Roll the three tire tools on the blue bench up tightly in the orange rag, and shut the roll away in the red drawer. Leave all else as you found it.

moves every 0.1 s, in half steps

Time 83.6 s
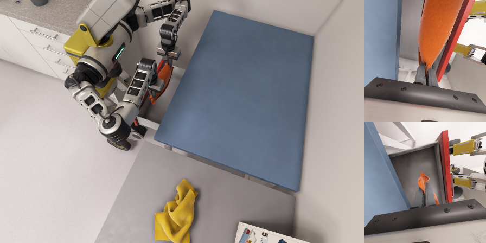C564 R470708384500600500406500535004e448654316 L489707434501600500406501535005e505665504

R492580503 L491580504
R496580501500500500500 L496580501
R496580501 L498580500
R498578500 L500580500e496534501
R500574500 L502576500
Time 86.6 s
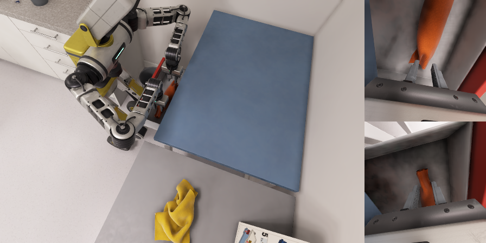C564 R475736383500600500406500535032e451670316 L493736432500600500406500534032e505680503

R500414500 L500414500
R500410500 L500412500e505452495
R500422500 L500422500e505454495
R500440500e494462501 L500440500
R500466500 L500468500
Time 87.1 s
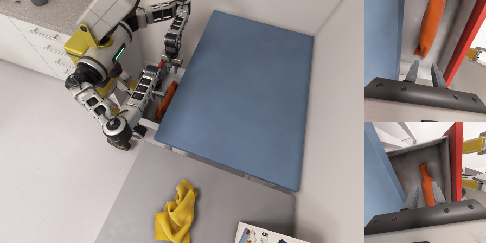C564 R475716383500600500406500535032e449658316 L493716432500600500406500534032e506669503

L500490500
hold
hold
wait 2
R500490478 L474500490
R502476453 L446500479500500500503
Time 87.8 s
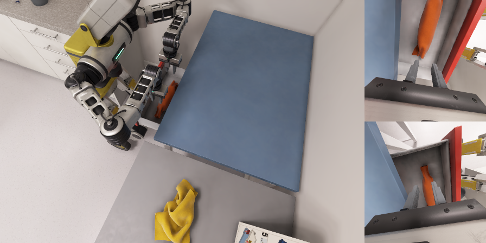C564 R475714380500600500406500535032e447657314 L489716431500600500406500534032e506668501

R500464433 L423500469
R500458419 L411500465500500500495
R499456413 L404500462
R499458415 L402502461500500500494
R502464429 L402504463500500502504
